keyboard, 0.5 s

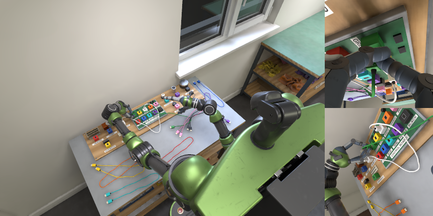R 49 970 766, -70 62 36, 63 77 -10, 126, tips 0 -75 145, 12 74 146, -12 74 146. L -233 1126 818, 47 85 23, -14 -18 97, 0, tips 0 5 142, 12 5 140, -12 -18 148. Base. Camera 1995, -1 79 61, 100 2 0

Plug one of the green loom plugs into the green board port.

L> d2 f4 w3 k7 e1 j5
